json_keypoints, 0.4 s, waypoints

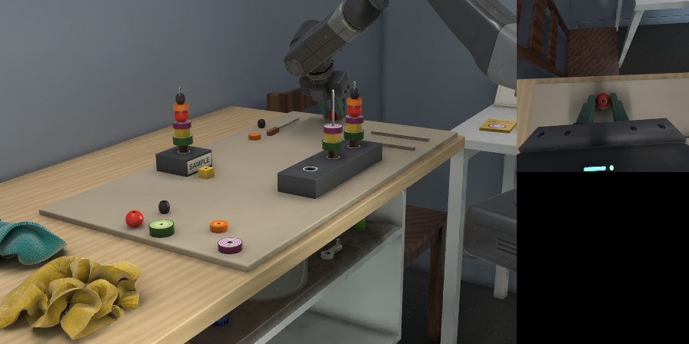R 771 -153 31, 17 -47 -87, -94 -34 0, 28. Base. Camera -524 1080 461, 75 -58 -31, -62 -79 -3
{"arm": {"points": [751.1, -96.2, 134.9, 793.9, -144.7, 31.0, 748.7, -161.2, 31.2]}, "base": [0.0, 0.0, 0.000]}

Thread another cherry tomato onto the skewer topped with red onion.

{"arm": {"points": [743.5, -90.7, 160.3, 785.7, -138.7, 56.0, 741.2, -154.8, 56.1]}, "base": [0.0, -0.3, 0.000]}
